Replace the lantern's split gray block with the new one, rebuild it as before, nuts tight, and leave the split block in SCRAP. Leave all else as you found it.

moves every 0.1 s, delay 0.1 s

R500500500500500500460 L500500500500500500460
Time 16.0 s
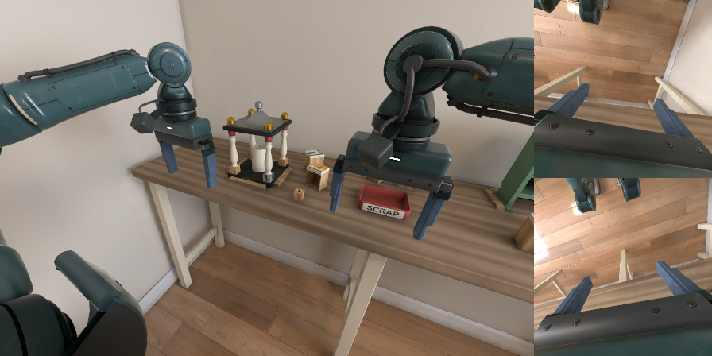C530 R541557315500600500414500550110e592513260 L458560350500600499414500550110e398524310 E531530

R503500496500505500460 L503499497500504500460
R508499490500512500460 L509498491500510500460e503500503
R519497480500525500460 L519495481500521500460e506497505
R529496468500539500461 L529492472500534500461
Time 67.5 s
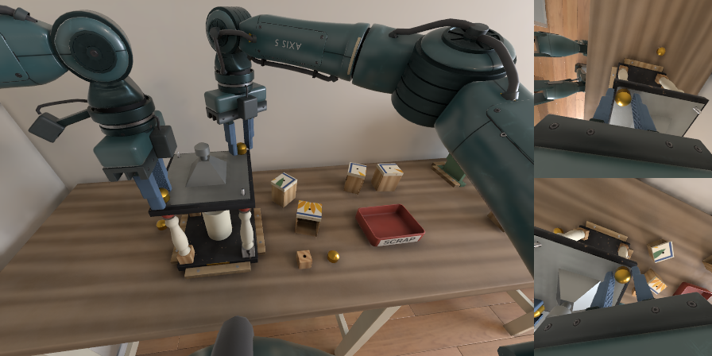C539 R484563352500600500583500556030e549517313 L455564314500600500499500600031e391511275 E493539

R500500500500560500500 L500500500500560500500
R500500500500561500500 L500500500500561500500e499509503
R500500500500561499500 L500500500500561500500
R500500500500560499500 L500500500500560500500e499508503
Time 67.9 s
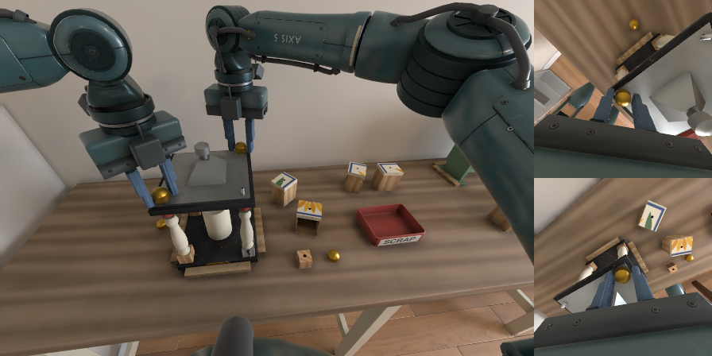C539 R484563352500600500595500470030e548513312 L455564314500600500578500563031e390515276 E493539

R500500500500560500500 L500500500500560500500
R500500500500561500500 L501500500500561500500e500508504
R500500500500552499489 L500501500499552500489
R500500500500510500500 L500500500500511500500
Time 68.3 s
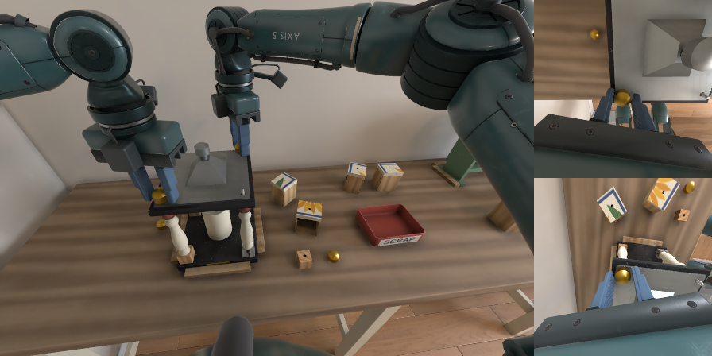C539 R484563352500600500546500411030e548510311 L455564314500600500599500490031e390520278 E493539

R500500500500466500500 L500500500500466500500e501494498
R500500500500444500500 L501500500500444500500
R500500500500440500493 L500500500500439500500e501489496
R500500500500439501504 L500500500500439500493
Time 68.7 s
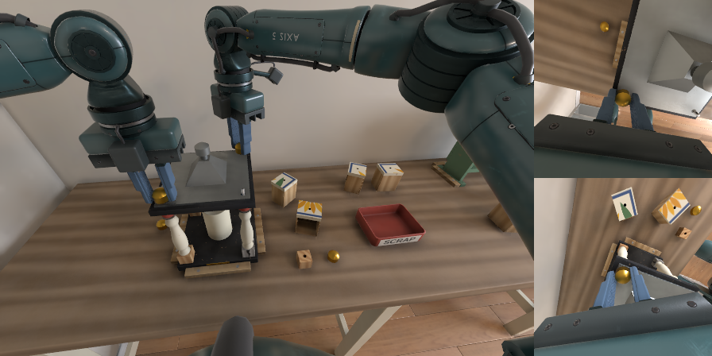C539 R484563352501600500575500434025e548511311 L455564314500600500597500526025e390519277 E493539

R500500499499439501500 L500500500500439500504
R500500500499440501500 L500500500500440500500e502489496
R500500500500440500500 L500500500500440500500
R500500500500440501500 L500500500500440501500
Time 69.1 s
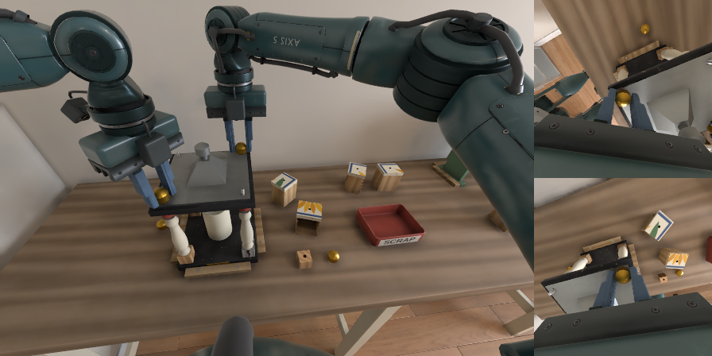C539 R484563352500600500600500507025e548515312 L455564313500600500549500587025e390514276 E493539

R500500500500439501500 L500500500500439501500e503488496
R500500500500439501500 L500500500500439500500
R501500500500439500500 L500500500500439500500e503488495
R501500500499440500500 L500500500500440500500
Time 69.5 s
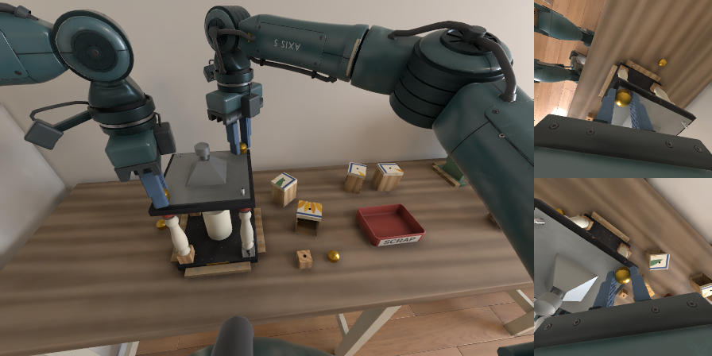C539 R484563352500600501557499583025e549517314 L455564314500600500463500593025e391510274 E493539

R501500500499440500500 L500500500500440500500e504487494
R501500500500440500500 L500500500501440500500
R501500500500440500500e500501501 L500500500501439500500
R501500500499439500500 L500500500500439500500
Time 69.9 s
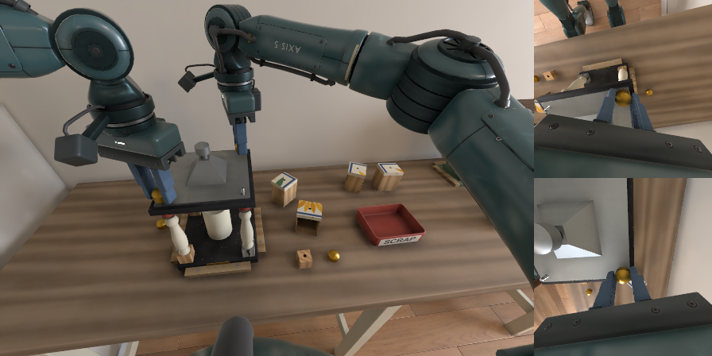C539 R484563352500600501471500596025e549519314 L455564314500600500404500529025e393504272 E493539

R501500500499439500500 L500500500500440500500e506485494
R500500500500440500500 L500500500500440500500
R501500500500440500500 L500500500500439500500
R500500500500439500500 L500500500500439500500e509484493
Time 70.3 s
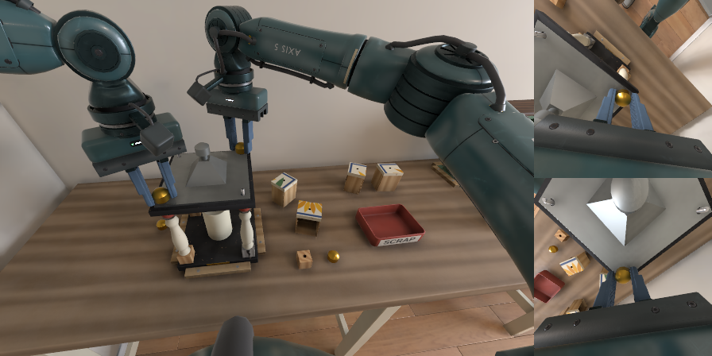C539 R484563352500600500404500527025e549521315 L455564314500600500424500435025e395499269 E493539

R500500500500439500500 L500500500500439500500
R500500500499440500500 L500500500500440501500
R500500500499443500500 L499500500500444501500e512484492
R500500500500464500500 L499500500500464500500
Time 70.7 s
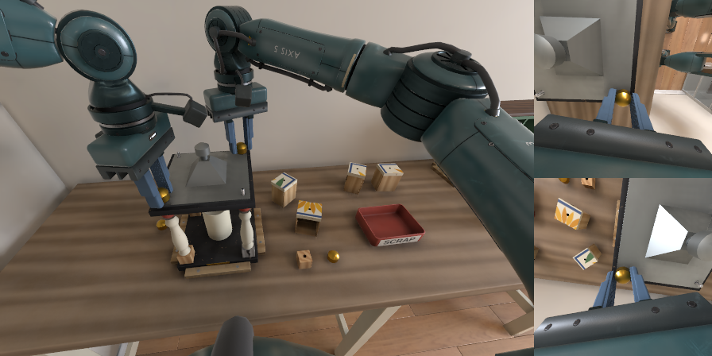C539 R484563352500600500419500442025e549523315 L455564314500600499503499400025e399492267 E493539

R500500500500487500500
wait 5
R500501500
hold
hold
R500501500500525500510 L500500500500525501510
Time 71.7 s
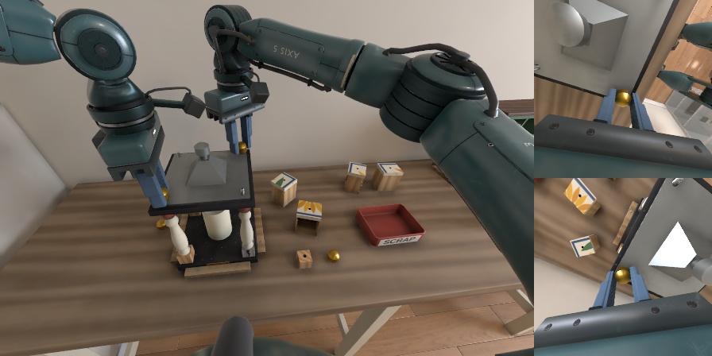C539 R484563352500600500433500426025e548523315 L455564313500600499525499403025e401489265 E493539

R500501500500550500506 L500500500500550500506e490513507
R500500500500560500500 L500500500500560500500
R500499500500560500500 L500500500500561500500
R500500500500560500500 L500500500500561500500e492516507
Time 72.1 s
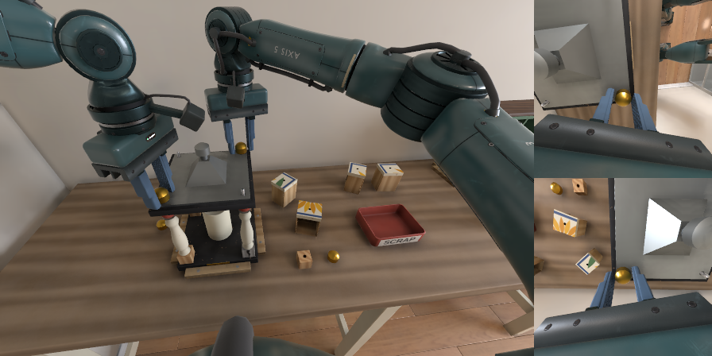C539 R484563352500600500403500475031e549523315 L455564313500600500468500405031e398494267 E493539

R500500500500561500500 L500500500500560500500
R500500500500561500500e500493498 L500500500500561500500e494513506
R500500500500560500500 L500500500499561500500
R500500500500561499500 L500500500499560500500
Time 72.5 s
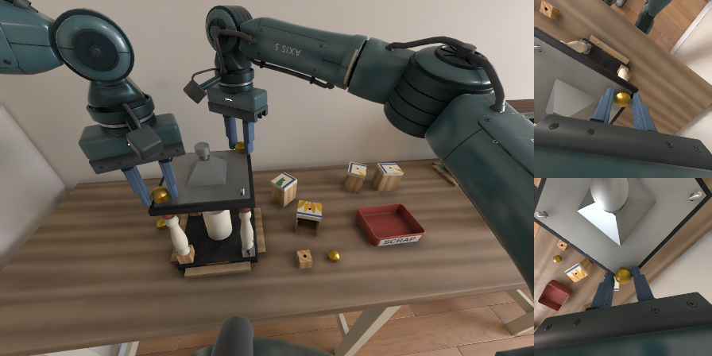C539 R484563352500600500420500560031e549521315 L455564313500600500406500467031e394500270 E493539

R500500500500560499500 L500500500500560500500e496512505
R500500500500560500500 L500500500500561500500
R500500500501561500500 L501500500500561500500e497511505
R500500500500561499500 L501500500500560500500
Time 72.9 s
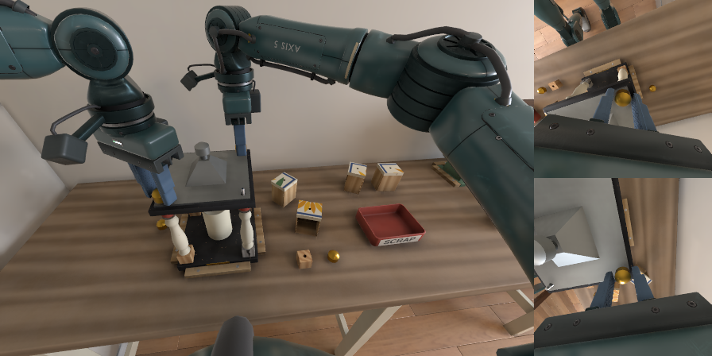C539 R484563352500600500496500600031e549518314 L455564313500600500415500553031e392506273 E493539

R499500500500560500500 L500500500500560500500e498510504
R500500500500560500500 L500500500500560500500
R501500500500561499500 L500500500500560500500
R500500500500561499500 L500500500500561500500e498509504
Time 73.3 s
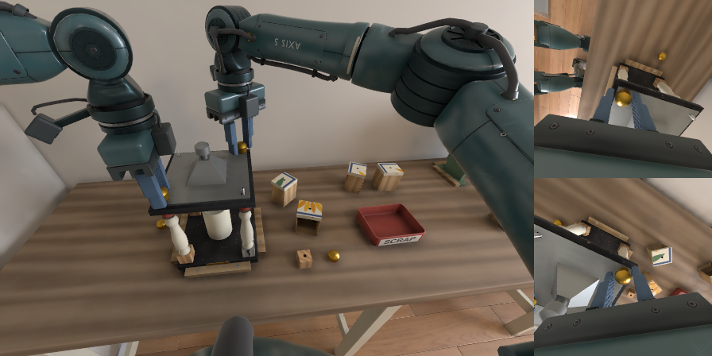C539 R484563352500600500568500573031e549516313 L455564313500600500477500597031e391511275 E493539

R499500500500560500500 L500500500500561500500
R500500499501560500500 L500500500500560500500
R501500500500561499500 L500500500500560500500e500509504
R500500500500560500500 L500500500500560500500
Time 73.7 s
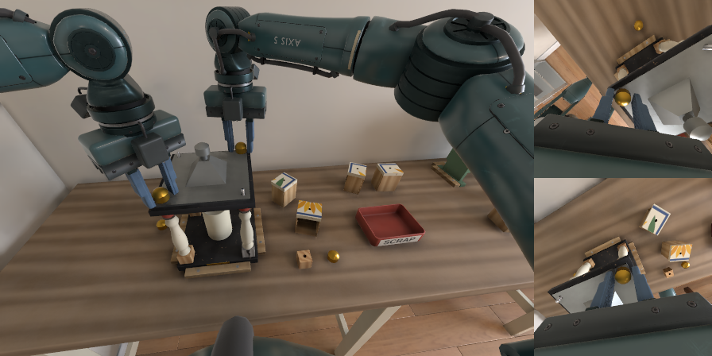C539 R484563352500600500598500481031e548514312 L455564313500600500570500571031e390516277 E493539

R499500500500560500500e497490496 L500500500500561500500e500508503
R500500500500561499500 L500500500500561500500
R500500500500553499489 L500500500500552500489
R500500500500510500500 L500501500500510500500e500500500
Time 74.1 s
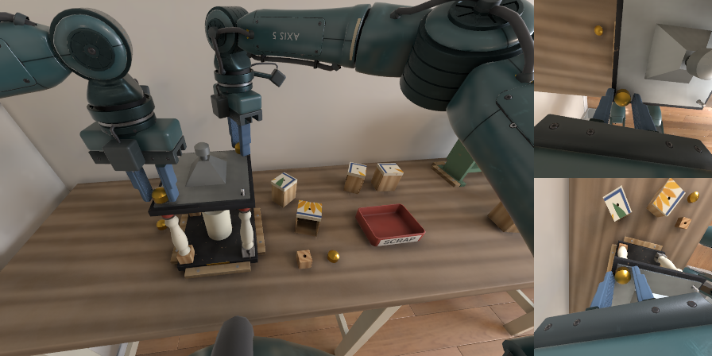C539 R484563352500600500556500417031e547510311 L455564313500600499600500501031e390520278 E493539

R500500500500466501500 L500500500500466500500
R500500500500444501500 L501500500500444500500
R500500500500439500500 L500500500500440500500e501490496
R500500500500439500494 L500500500500439500494
